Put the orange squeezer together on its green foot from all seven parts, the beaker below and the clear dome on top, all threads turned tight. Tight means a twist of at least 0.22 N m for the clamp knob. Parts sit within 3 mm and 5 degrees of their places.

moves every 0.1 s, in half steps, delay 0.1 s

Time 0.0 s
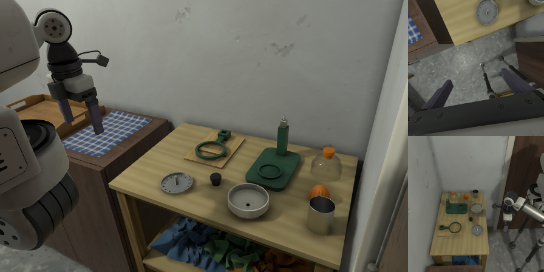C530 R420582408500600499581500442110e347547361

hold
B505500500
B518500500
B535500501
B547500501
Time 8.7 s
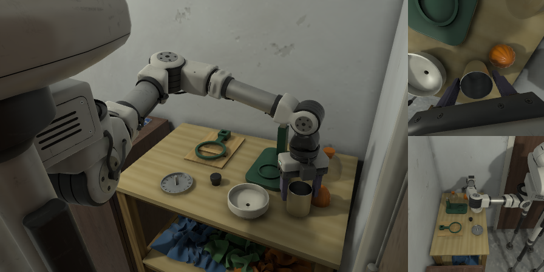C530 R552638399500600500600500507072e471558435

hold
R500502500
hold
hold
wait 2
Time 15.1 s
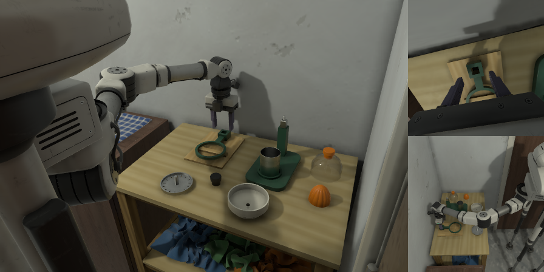C530 R507636495500600500588500452058e436567441

R501540502
R501552502
R503548501
R502532499
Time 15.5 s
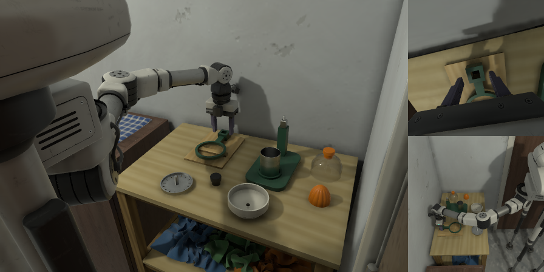C530 R507643496500600500588500452058e437571441

R500516500
hold
hold
R502500499500500500469
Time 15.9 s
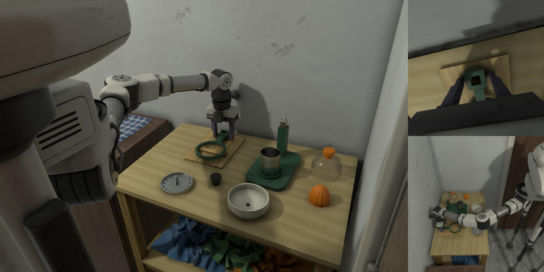C530 R507647496500600500588500452058e437573441

hold
R500500500
hold
hold
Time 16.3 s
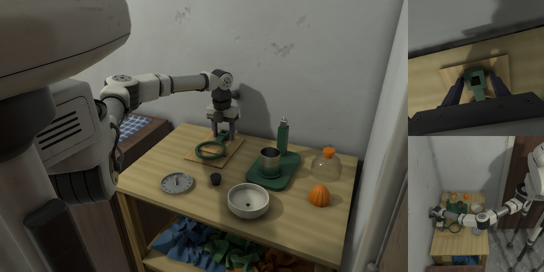C530 R507647496500600500588500452046e437573441

hold
hold
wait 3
R500486500
R502468499
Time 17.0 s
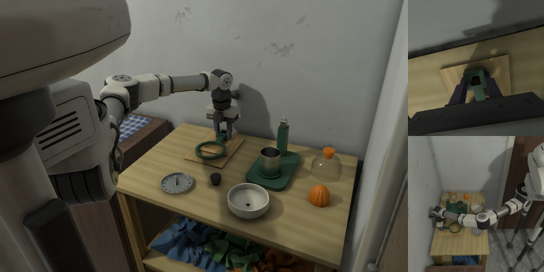C530 R507647496500600500588500452038e437573441

R506436494
R515408487
R536392470498502501500
R557390455
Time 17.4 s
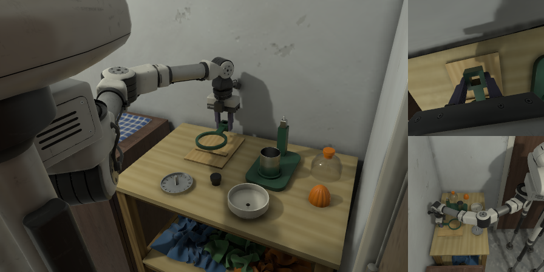C530 R509633494500600500588500452038e436567441

R576402440498504501500
R586414432
R595428425499502498500
R600436422499502498500
